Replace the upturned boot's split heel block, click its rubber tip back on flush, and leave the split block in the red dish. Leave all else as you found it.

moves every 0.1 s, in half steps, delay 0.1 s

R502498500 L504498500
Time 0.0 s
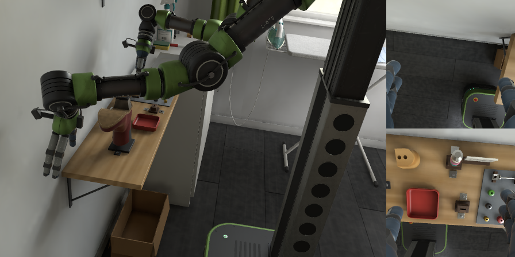C531 R458671633486599502495498600126t500425646i512574647m488574647e549612627 L430662468487599497509504600126t500575645i512426647m488426647e517593482

R502504500 L504504500
R502518500e496516502 L504518500e494512499
R504536500e496534502 L502534502e494532499
R504550500e496550502 L504548502e496548500
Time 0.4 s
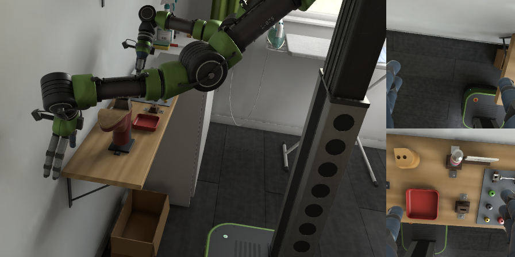C531 R458673632486599502495498600126t500425646i512574647m488574647e549612627 L430664468487599497509504600126t500575645i512426647m488426647e517593482

R502548500e496552502 L502546502e496550500
R502536502e496540502 L502536500e496538500
hold
L504504500
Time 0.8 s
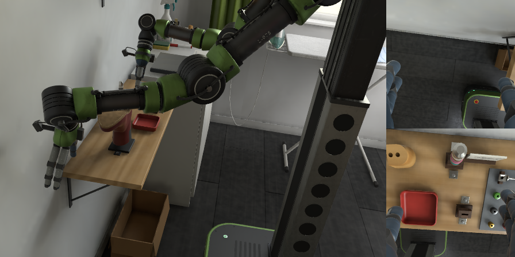C531 R458681633487599502495498600126t500425646i512574647m488574647e549621627 L430672468487599497509504600126t500575645i512426647m488426647e517602482

R504500500
hold
hold
hold
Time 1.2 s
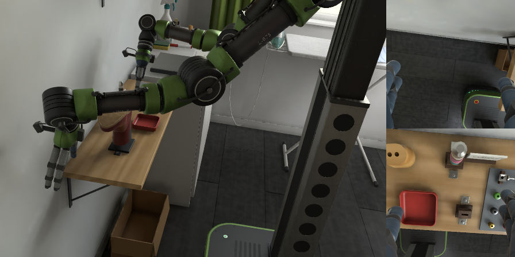C531 R459681633486599502495498600126t500425646i512574647m488574647e549622627 L430672468487599497509504600126t500575645i512426647m488426647e517603482

R520482480502504504500t500502500i500498500m500498500 L509466511510496501500t500497500i500503500m500503500
R541464458503508508500t500511500i500489500m500489500 L520434520522490500500t500489500i500511500m500511500
R564444435504512515500t500512500i500488500m500488500 L539412526534484502500t500488500i500512500m500512500
R575432422504516519500t500511499i500490499m500490499 L559410529542478501500t500489500i500511500m500511500
R580424412502520522500t500510499i500490499m500490499 L574428544545474495500t500489500i500511500m500511500
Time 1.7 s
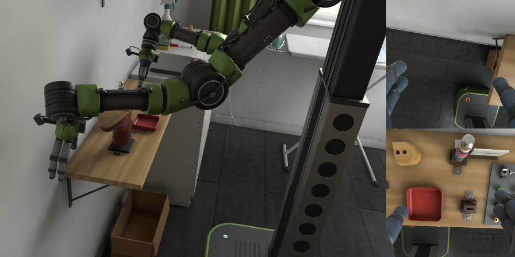C531 R463676627483598504499496600112t500435646i512564647m488564647e558626624 L432664471486599506504495600112t500566646i512436647m488436647e521607481

R580422410500520522500t500511500i500489500m500489500 L573448564541470490500t500489500i500511500m500511500
R578422412497520524500t500512500i500488500m500488500 L556472595532476485500t500489500i500511500m500511500
R576426414495520526500t500512500i500488500m500488500 L535486617520484482500t500489500i500511500m500511500
R569434423495518526500t500501500i500499500m500499500 L516494633510494483500t500489500i500511500m500511500
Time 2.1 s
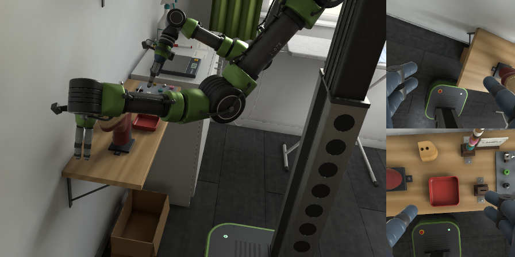C531 R476663612471595508511495599086t500448646i512551647m488551647e578632617 L444654480487596526488472595086t500552646i512449647m488449647e532616483

R557446438496514522500t500509500i500493500m500493500 L503494637502500484500t500498500i500502500m500502500
R539464460t500504500i500496500m500496500 L499492637495506487500t500488498i500509499m500509499
Rt500505500i500495500m500495500 L497490636491508489500t500499500i500501500m500501500
Rt500508499i500494500m500494500 L499488635487512493500t500488498i500510499m500510499
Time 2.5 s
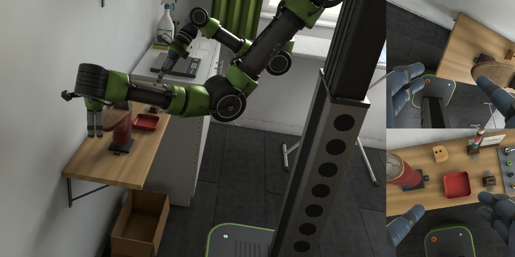C531 R486654600459591509520499598069t500457646i512543647m488543647e593633615 L445653503496596529483471594067t500542646i512458647m488458647e533619492

R502500500500500502500t500518497i500486499m500486499 L499486635487514494500t500501500i500501500m500501500
Rt500499500i500499500m500499500 L503484635484516496500
Ri500504500m500504500 L507482634484516498500t500504501
L513478634484516500500
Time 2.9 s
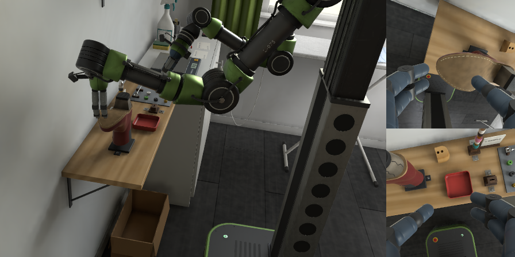C531 R486653600458591509520500598049t500468644i512534646m488534646e594633616 L445651525502598521490480597058t500538645i512463646m488463646e530618502

L518476633484518502500
L522476633485518504500
L526476632485518504500
L530478630485518504500
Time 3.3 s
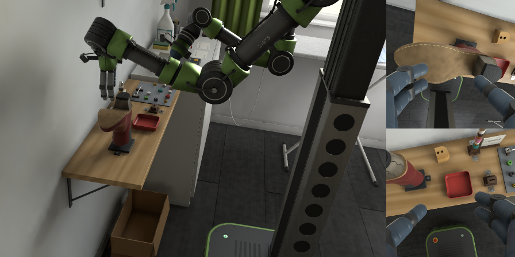C531 R487653600458590509520500598064t500459645i512540646m488540646e594633616 L447648548503599510500490599061t500540646i512462646m488462646e528617513

L533482624485518506500
L529502598489516507500
L523520565491510505500
L515524532496506502500
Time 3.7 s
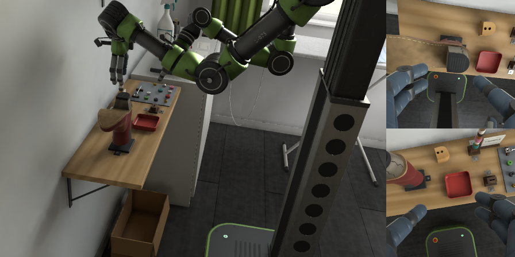C531 R486653600458590509520500598065t500459645i512540646m488540646e594633616 L452645569501600501510499599061t500540646i512462646m488462646e528615524

hold
hold
L502500498
hold
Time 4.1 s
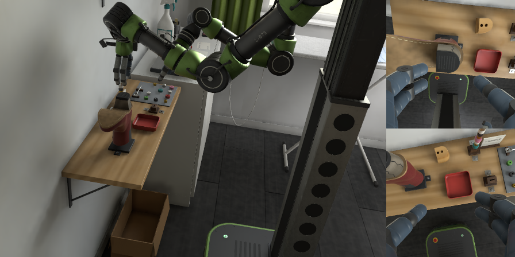C531 R487653600458590509520500598065t500459645i512540646m488540646e594633616 L454648573500600499513501599061t500540646i512462646m488462646e529615526

hold
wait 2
R504498498 L504496498
hold
hold
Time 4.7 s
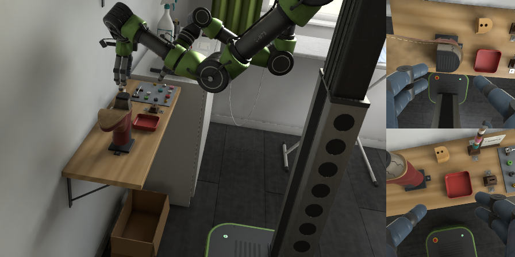C531 R487653600458590509520500598065t500459645i512540646m488540646e594633616 L454648573500600500513500599061t500540646i512462646m488462646e530615526

hold
hold
L500524496
L501548492
L501568490
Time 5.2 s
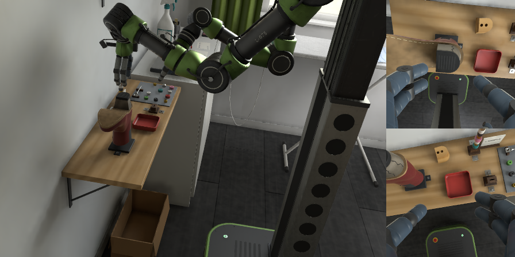C531 R487653600458590509520500598065t500459645i512540646m488540646e594633616 L454650573500600500513500599061t500540646i512462646m488462646e530615526

L501570492502498500500t500496500i500503500m500503500
L500562496t500493499i500505500m500505500
L502550498t500497500i500503500m500503500
L502532498t500491498i500507499m500507499
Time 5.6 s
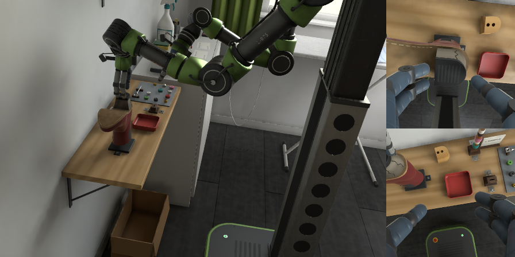C531 R487653600458590509520500598065t500459645i512540646m488540646e594633616 L454662571500600500512500599053t500535645i512465646m488465646e532617524

Lt500501500i500499500m500499500
Li500499500m500499500
Lt500501501i500503501m500503501
Lt500501500i500508500m500508500
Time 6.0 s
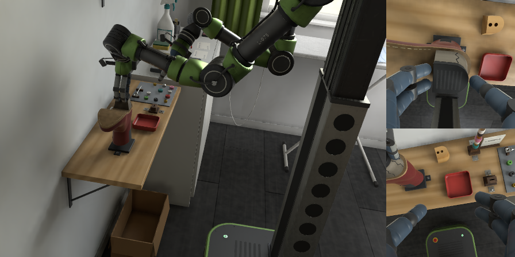C531 R487653600458590509520500598065t500459645i512540646m488540646e594633616 L454665571500600500512500599051t500535645i512466646m488466646e532617524

Lt500496500i500502500m500502500
L502498500t500486497i500508498m500508498
Lt500476493i500515496m500515496
Lt500472490i500521494m500521494
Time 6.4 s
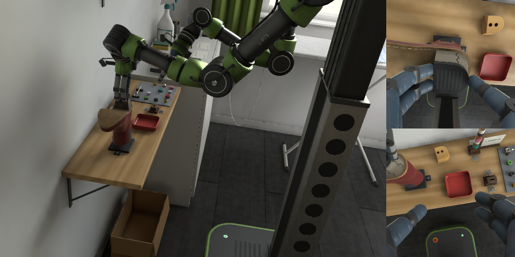C531 R487653600458590509520500598065t500459645i512540646m488540646e594633616 L454665571500600500512500599044t500531645i512470646m488470646e532617524

hold
Lt500473490i500524493m500524493
hold
Lm500523493
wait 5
L500494498
hold
hold
L500480500
L500464500
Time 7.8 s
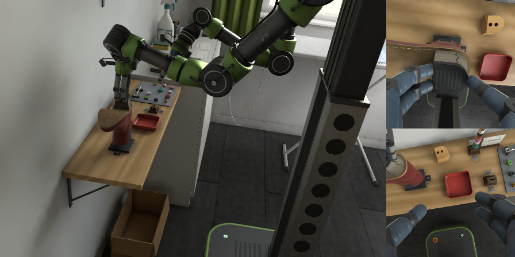C531 R487653600458590509520500598065t500459645i512540646m488540646e594633616 L454665571500600500512500599041t500529644i512471646m488471646e532617524

L500444500
L502430498502500502500
L513436489508500503500
L523444478518498504500
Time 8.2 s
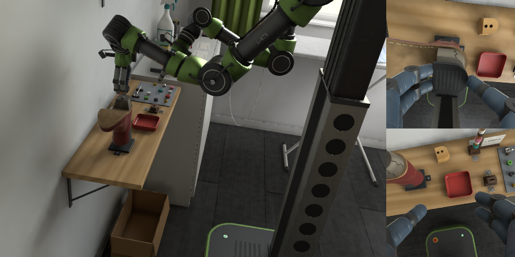C531 R487653600458590509520500598065t500459645i512540646m488540646e594633616 L453656571499600501512499599041t500529644i512471646m488471646e531617524

L544464463525496509500
L562484447527494515500
L581510437522494523500
R500496496 L590528431515494526500
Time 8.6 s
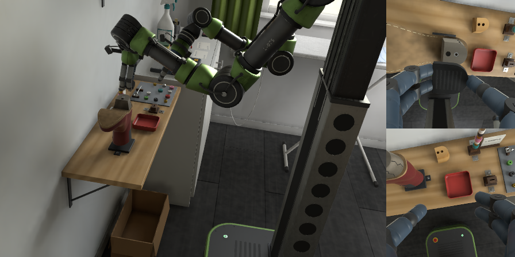C531 R487653600458591509520500598065t500459645i512540646m488540646e594633616 L460650565493599514510487599041t500529644i512471646m488471646e539622518

R482494480500498500500 L588542429505494527500
R456492461 L583548427499494526500
R430494440498496500500 L571554421493494527500
R414496426498494500500 L561556420491496527500
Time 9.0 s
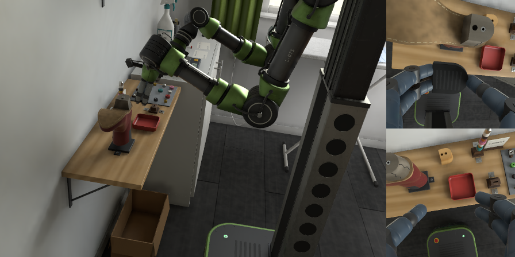C531 R483652596458590508519500598065t500459645i512540646m488540646e591633615 L474657553477596517509484598041t500529644i512471646m488471646e563632510

R407500417498494500500 L543552424491496523500
R405500413500494500500 L527542435494498519500
R407500413500494500500 L515526457497498512500
R413502416500494500500
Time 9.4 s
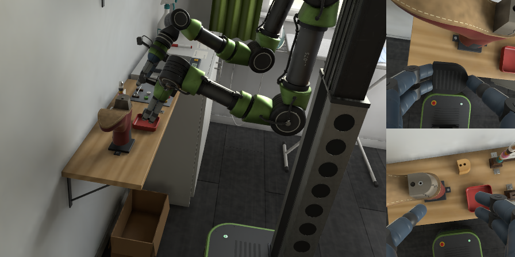C531 R468652584459591507516500599065t500459645i512540646m488540646e574631612 L480665542465593513509489599041t500529644i512471646m488471646e582633506

R433514434500494500500
R455526455
R478524477
R495514491
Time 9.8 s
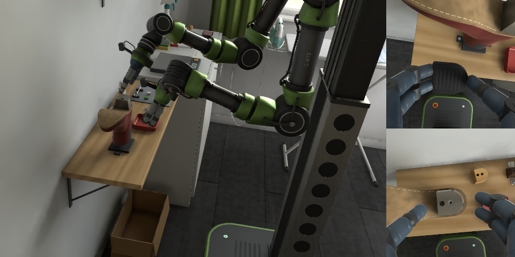C531 R455655571459591506513499599065t500459645i512540646m488540646e561627607 L481667539462592513509490599041t500529644i512471646m488471646e585633505

L504498500
hold
hold
hold
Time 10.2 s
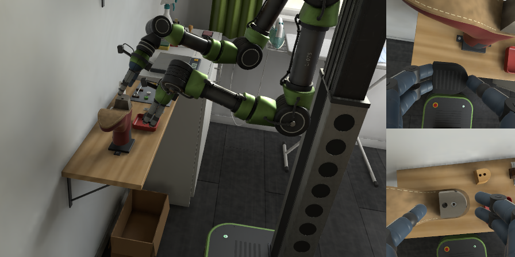C531 R454657570459591506513500599065t500459645i512540646m488540646e561627607 L481667539462592512509490599041t500529644i512471646m488471646e585633505

hold
hold
R502498502 L502500502
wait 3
R500518502500498502500
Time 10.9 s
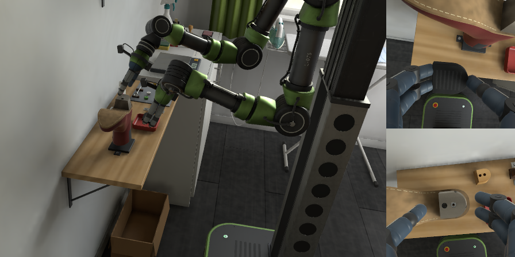C531 R454657571459591506513500599065t500459645i512540646m488540646e561627607 L481667539462592513509490599041t500529644i512471646m488471646e585633505

R500536502
R502548502500498502500
R502548502t500503500i500497500m500497500 Lt500474491i500524492
R504544500t500507500i500494500m500494500
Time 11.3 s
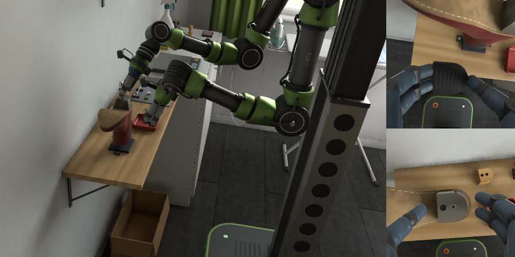C531 R454662571458591505512500599064t500459645i512540646m488540646e562628607 L481667539462592513509490599041t500529644i512471646m488471646e585633505

R504540500t500503500i500497500m500497500
R502526500t500509499i500493500m500493500
R502512500t500499500i500501500m500501500
hold
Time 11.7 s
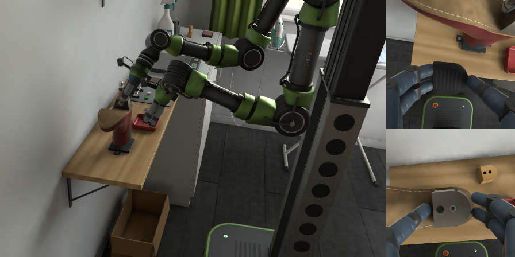C531 R454669571458591505512500599051t500466645i512534647m488534647e563628607 L481667539462592513509490599041t500529644i512471646m488471646e585633505

Rt500504500i500496500m500496500
Rt500511500i500488500m500488500
Rt500507499i500495499m500495499
Rt500514496i500489497m500488497
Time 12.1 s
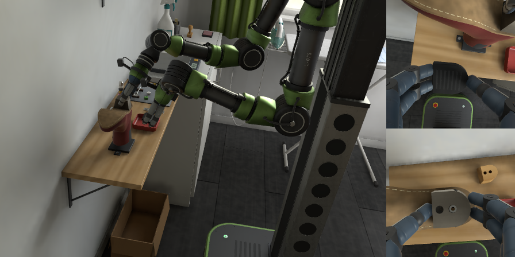C531 R454669571458590505512500599044t500470646i512530647m488532647e563628607 L481667539462592513509490599041t500529644i512471646m488471646e585633505

Rt500524491i500483495m500480494
Rt500526490i500481495m500478494
Rt500527490i500478494m500475493
hold
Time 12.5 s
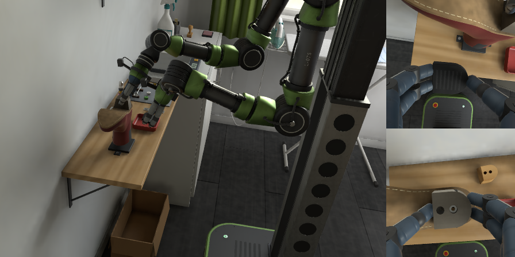C531 R454669571458591505512500599041t500472644i512530646m488532646e563628607 L481667539462592513509490599041t500529644i512471646m488471646e585633505

hold
R502484500
R502468500
R502448500
R504438500
R504432500
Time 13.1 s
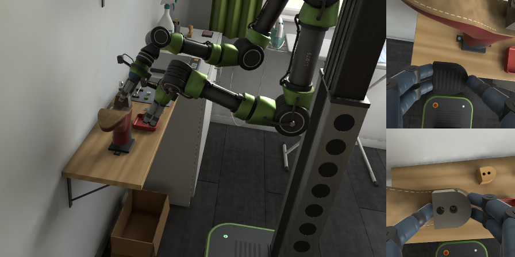C531 R454666571458590505512500599041t500472644i512530646m488532646e562628607 L481667539462592513509490599041t500529644i512471646m488471646e585633505

R501432506
R498440534
R496454570502502502500
R503484601
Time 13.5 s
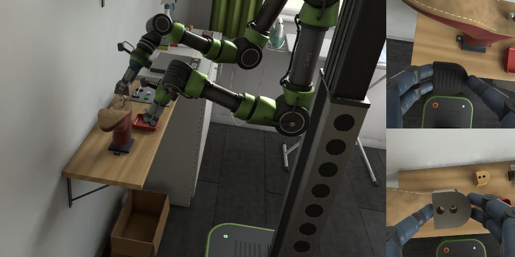C531 R454654572458590505512500599041t500472644i512530646m488532646e560627607 L481667539462592513509490599041t500529644i512471646m488471646e585633505

R516516612
R533552606
R546578590498500500500
R555596566498498498500
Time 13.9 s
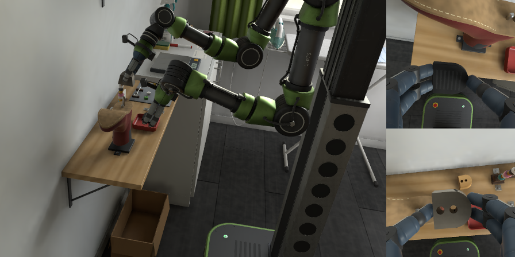C531 R455655589457590506513500599041t500472644i512530646m488532646e564629612 L481667539463592513509490599041t500529644i512471646m488471646e585633505

R559606551
R558612543
R556616540
R547616545
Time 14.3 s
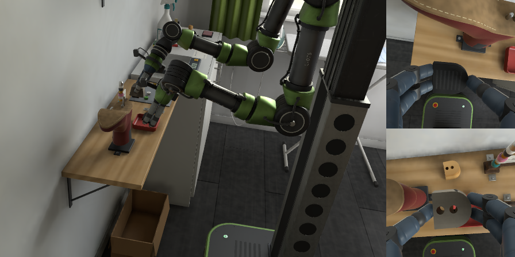C531 R465672600458590504512501599041t500472644i512530646m488532646e576632615 L481667539462592513509490599041t500529644i512471646m488471646e585633505

R539614549
R525602543502502500500
R515586530
R506554517
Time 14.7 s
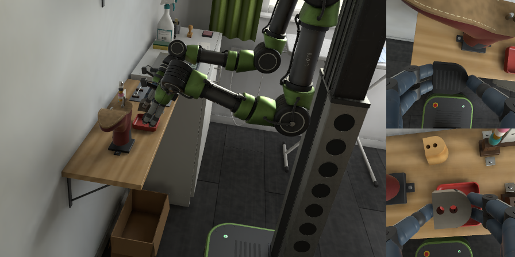C531 R471692607458591504512501599041t500472644i512530646m488532646e583633616 L481667539462592512509490599041t500529644i512471646m488471646e585633505

hold
hold
hold
hold
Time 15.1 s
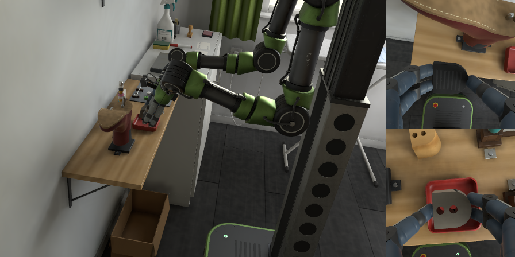C531 R472699610458590505512500599041t500472644i512530646m488532646e582633616 L481667539462592512509490599041t500529644i512471646m488471646e585633505

R500514498502500498500
R498532496502500496500
R498542496502500496500
R500542498
R502538498
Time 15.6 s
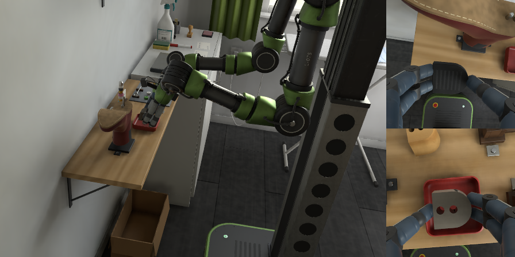C531 R471703609459591506512499599041t500472644i512530646m488532646e580633617 L481667539462592512509490599041t500529644i512471646m488471646e585633505

R502534500t500519494i500483496m500481495
R502522500t500507499i500494499m500493499
Rt500499500i500501500m500501500
Rt500498500i500502500m500502500
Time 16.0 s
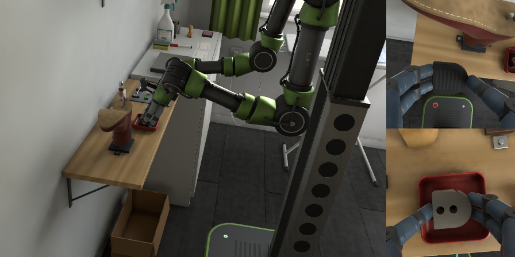C531 R471709609460591507512498599042t500471644i512530646m488532646e579632617 L481667539462592512509490599041t500529644i512471646m488471646e585633505

Rt500498500i500503500m500503500
R502500500500500498500t500497500i500504500m500504500
R502500500t500493500i500505500m500505500
Rt500493501m500502500
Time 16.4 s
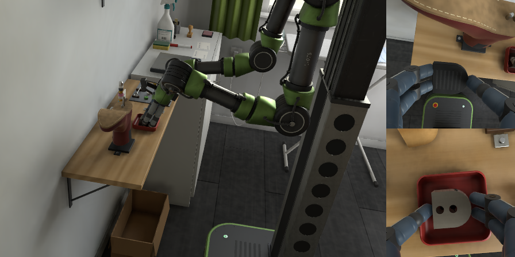C531 R471709609460591507512498599050t500468644i512534646m488536646e578632617 L481667539462592512509490599041t500529644i512471646m488471646e585633505

hold
hold
hold
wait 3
R502500498
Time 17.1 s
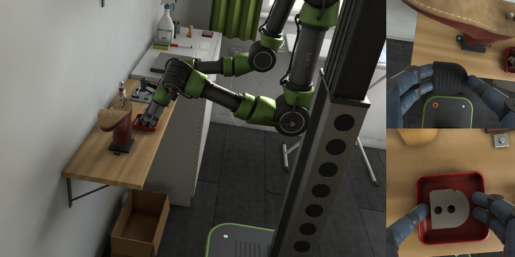C531 R472709609460592507512498599058t500462645i512537646m488537646e578632617 L481667539462592512509490599041t500529644i512471646m488471646e585633505

Rt500499500
hold
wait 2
R502482498
R502464498
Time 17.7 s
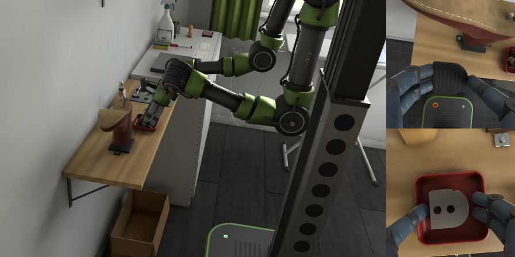C531 R472710609460592507512498599058t500462645i512537646m488537646e578632617 L481667539462592512509490599041t500529644i512471646m488471646e585633505

R500444500
R498432500500502502500t500497500i500504500m500503500
R476418499495506506500
R454410497493510509500
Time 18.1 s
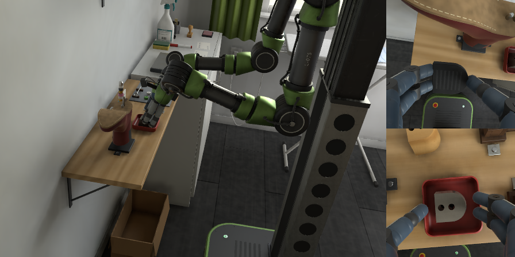C531 R471700609460591507513498599062t500460645i512538646m488538646e580633616 L481667539462592512509490599041t500529644i512471646m488471646e585633505

R430404494489512513500
R417404491486514515500
R407410488486514515500
R401424485489512513500
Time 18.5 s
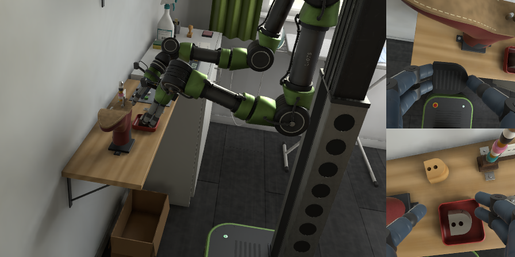C531 R459685608454589504520506598064t500459645i512540646m488540646e576632617 L481667539462592512509490599041t500529644i512471646m488471646e585633505

R397466483497508508500
R401514481504504500500 Lt500475492m500523492
R422566481511496491500
R447598484514492485500
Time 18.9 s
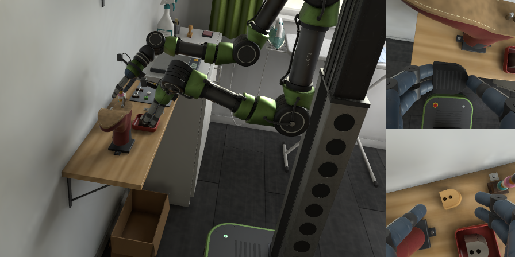C531 R442681605451587505524508597065t500458645i512540646m488540646e562628617 L481667539462592512509490599041t500529644i512471646m488471646e585633505

R473602491512492485500
R490588495509494491500
R500554498505496494500
hold
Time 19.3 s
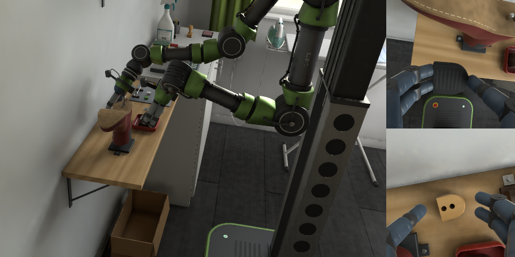C531 R436697603458590509520500598065t500458645i512540646m488540646e547621616 L481667539463592512509490599041t500529644i512472646m488472646e585633505

hold
hold
hold
R502516498
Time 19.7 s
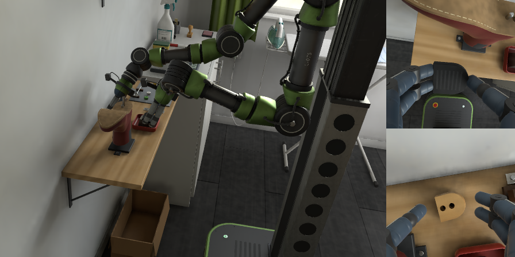C531 R437699603459591509520499598065t500458645i512540646m488540646e545620616 L481667539462592512509490599041t500529644i512472646m488472646e585633505

R502534496498498500500
R502544496
R502544498
R502540500
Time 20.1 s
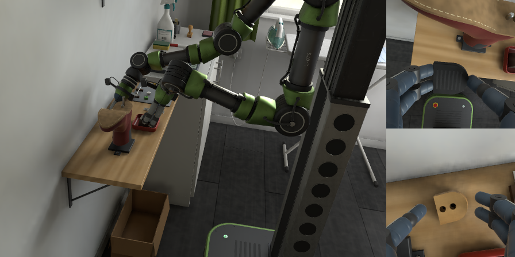C531 R436704603459591508519500598065t500458645i512540646m488540646e543619616 L481667539462592512509490599041t500529644i512472646m488472646e585633505

R504536500
R504522500
hold
hold
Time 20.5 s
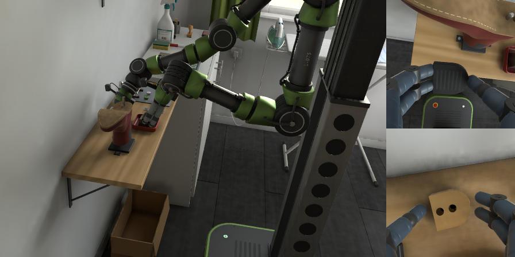C531 R437710603459591508519500598065t500458645i512540646m488540646e538615616 L481667539462592512509490599041t500529644i512472646m488472646e585633505

hold
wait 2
Rt500504500i500496500m500496500
Rt500512500i500488500m500488500
Rt500512500m500488500
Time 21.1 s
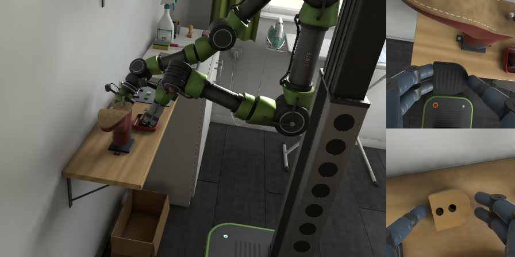C531 R437710603459591508519500598060t500461645i512538646m488538646e537615616 L481667539462592512509490599041t500529644i512472646m488472646e585633505

Rt500512500i500488500m500488500
Rt500505499i500497500m500496500
Rt500516495i500490498m500488497
Rt500526490i500482495m500480494
